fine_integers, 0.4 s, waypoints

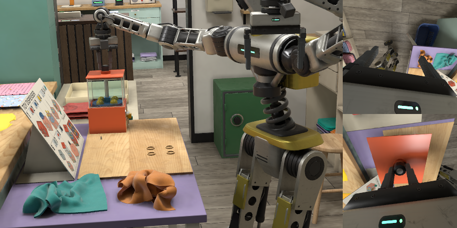R 352 -659 273, 0 0 -100, -96 28 0, 31. L 339 421 444, 0 0 -100, 84 -54 0, 110. Base. Camera 1163 1461 697, -45 -85 -27, -88 47 -4
35191,-65893,27340,-18796,25115,-17,3061,33925,42056,44389,27504,15130,-17,11000,0,0,0

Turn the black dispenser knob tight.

35171,-66004,27335,-5973,30786,-16,20,33952,42028,44403,27508,15133,-16,11000,-15,14,-4
